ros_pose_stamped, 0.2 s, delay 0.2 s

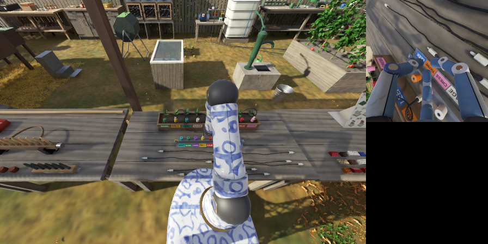R 409 -181 88, -1 -70 -71, 1 71 -70, 17, tips 0 -16 146, 14 8 146, -14 8 146. Base. Head 0 51. Camera 16 151 826, 63 0 -78, 0 -100 0
pose: {position: {x: 0.4086, y: -0.1808, z: 0.0878}, orientation: {x: -0.004, y: -0.925, z: 0.380, w: 0.002}}
gripper: {position: 0.0167}
thumb: {thumb_x: 0.0000, thumb_y: -0.0163, thumb_z: 0.1463}
index: {index_x: 0.0141, index_y: 0.0081, index_z: 0.1464}
middle: {middle_x: -0.0142, middle_y: 0.0084, middle_z: 0.1464}
base: {forward: 0.0000, left: 0.0000, turn_left: 0.000}
head: {pan: -0.005, tilt: 0.893}

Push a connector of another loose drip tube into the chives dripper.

pose: {position: {x: 0.4103, y: -0.2189, z: 0.0458}, orientation: {x: 0.000, y: -0.925, z: 0.380, w: 0.000}}
gripper: {position: 0.0165}
index: {index_x: 0.0149, index_y: 0.0086, index_z: 0.1467}
middle: {middle_x: -0.0144, middle_y: 0.0085, middle_z: 0.1464}
base: {forward: -0.0002, left: 0.0000, turn_left: 0.000}
head: {pan: -0.004, tilt: 0.893}
